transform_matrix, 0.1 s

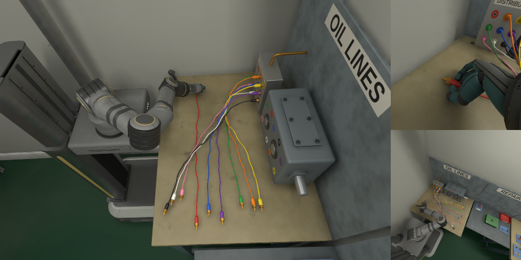R 390 229 0, -2 55 -84, 100 3 0, 9, tips 15 24 90, 15 55 91, 5 37 62. Base. Camera 431 -516 810, -5 54 -84, 100 -1 -7
matrix: -0.024 1.000 -0.018 0.390 0.838 0.030 0.545 0.229 0.545 -0.001 -0.838 0.000; gripper: 0.009; thumb: 0.015 0.024 0.090; index: 0.015 0.055 0.091; middle: 0.005 0.037 0.062
base: 0.000 0.000 0.000

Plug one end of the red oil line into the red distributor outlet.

matrix: -0.024 1.000 -0.018 0.390 0.838 0.030 0.545 0.229 0.545 -0.002 -0.838 -0.004; middle: 0.005 0.036 0.062
